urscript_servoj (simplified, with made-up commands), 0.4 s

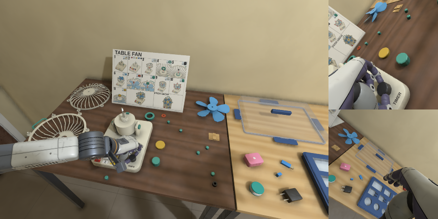R joints 96 116 -50 128 -72 91 -164, 280 -450 424, 0 0 -100, 100 0 0, 96, tips 15 -12 123, 21 106 124, 4 106 125, -13 107 122, -28 104 102. L joints 46 66 -77 125 36 -47 42, 436 197 47, 0 -1 -100, -86 51 0, 13, tips 17 -27 107, 18 -65 108, 7 -45 63, -10 -42 56, -22 -42 51. Torso joints 682. Base. Head 10 44. Camera 132 14 638, 71 13 -69, 17 -98 0
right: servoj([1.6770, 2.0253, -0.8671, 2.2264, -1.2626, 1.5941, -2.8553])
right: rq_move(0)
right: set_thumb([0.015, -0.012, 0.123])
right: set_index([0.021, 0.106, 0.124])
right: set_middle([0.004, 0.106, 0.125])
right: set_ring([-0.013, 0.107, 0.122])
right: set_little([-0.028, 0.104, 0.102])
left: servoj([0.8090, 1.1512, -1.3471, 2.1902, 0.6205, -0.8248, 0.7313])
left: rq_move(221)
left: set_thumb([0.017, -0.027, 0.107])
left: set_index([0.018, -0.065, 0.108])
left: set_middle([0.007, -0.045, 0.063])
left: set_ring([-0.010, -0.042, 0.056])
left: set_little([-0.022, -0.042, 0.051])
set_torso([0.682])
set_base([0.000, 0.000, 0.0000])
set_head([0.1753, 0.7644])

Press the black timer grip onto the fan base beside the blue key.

left: servoj([0.7970, 1.1418, -1.3502, 2.1810, 0.5911, -0.8262, 0.7388])
left: rq_move(255)
left: set_thumb([0.018, -0.035, 0.103])
left: set_index([0.020, -0.054, 0.103])
left: set_middle([0.007, -0.044, 0.063])
left: set_little([-0.022, -0.042, 0.050])
